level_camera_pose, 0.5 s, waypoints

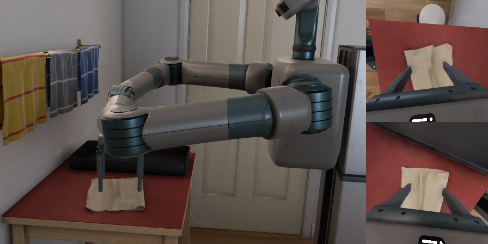R -193 489 1312, -1 100 0, 99 1 13, 105. L -177 489 1183, -1 100 0, -99 -1 -12, 106. Base. Camera 539, 1 23 97, 100 -3 0
R452622578499600500599501513105 L456622546499600500401499488106 B500500500

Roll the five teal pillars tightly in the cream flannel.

R457622579500600500599500513112 L461621546500600500401500488112
